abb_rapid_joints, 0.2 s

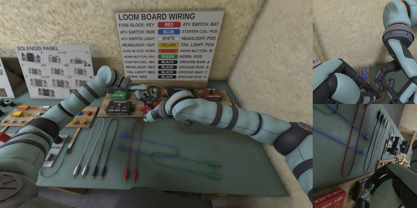R joints 71 25 -66 106 70 -62 -35, 437 124 117, 71 26 -65, -54 80 -27, 12, tips 14 22 90, 14 57 91, 5 37 62. L joints 40 50 -25 94 139 -81 -2, 456 139 148, -36 -53 -76, -50 80 -33, 0, tips 12 -30 105, 13 -49 107, 5 -38 53. Torso joints 278. Base. Head 14 43. Camera 120 22 545, 64 17 -74, 24 -97 -2
T_ROB_R: MoveAbsJ [70.9,25.4,-66.1,105.5,70.2,-62.3,-35.2], vmax, fine, tool0;
T_ROB_R: g_MoveTo 12.1;
T_ROB_R: Set_thumb [14.2,22.0,90.3];
T_ROB_R: Set_index [14.3,57.0,91.3];
T_ROB_R: Set_middle [5.5,36.6,62.3];
T_ROB_L: MoveAbsJ [39.9,49.6,-25.0,93.6,138.7,-81.0,-1.6], vmax, fine, tool0;
T_ROB_L: g_MoveTo 0.4;
T_ROB_L: Set_thumb [12.1,-30.2,105.1];
T_ROB_L: Set_index [13.1,-48.7,106.7];
T_ROB_L: Set_middle [5.3,-37.7,52.7];
Set_torso [278.4];
Set_base [0.0,0.0,0.0];
Set_head [13.9,43.0];

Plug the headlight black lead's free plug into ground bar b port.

T_ROB_R: MoveAbsJ [69.3,27.5,-65.6,112.5,68.7,-66.0,-30.0], vmax, fine, tool0;
T_ROB_R: Set_thumb [14.2,21.9,90.3];
T_ROB_R: Set_index [14.4,57.2,91.3];
T_ROB_R: Set_middle [5.5,36.7,62.7];
T_ROB_L: MoveAbsJ [45.3,50.8,-27.6,94.6,130.3,-77.9,3.8], vmax, fine, tool0;
T_ROB_L: g_MoveTo 0.0;
T_ROB_L: Set_thumb [13.5,-46.0,99.6];
T_ROB_L: Set_index [16.0,-31.6,100.6];
T_ROB_L: Set_middle [5.2,-37.2,52.9];
Set_torso [279.3];
